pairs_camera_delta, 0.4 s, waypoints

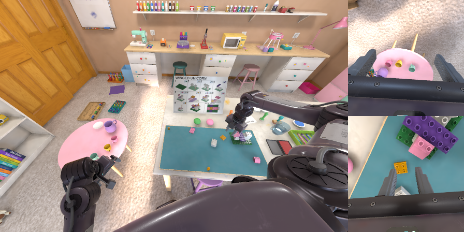R 373 105 770, 0 67 74, 56 61 -55, 34. L -303 259 539, -7 44 89, -54 73 -41, 110. Base. Head -22 48. Camera 731, 0 -67 -75

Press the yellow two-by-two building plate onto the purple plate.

R: position x=-23 y=+12 z=+15 rotation rx=+0.0 ry=-1.9 rz=-2.2 | L: position x=+0 y=+0 z=+0 | base forward=+0 left=+0 turn_left=+0.0 | head pan=-0.1 tilt=+0.1
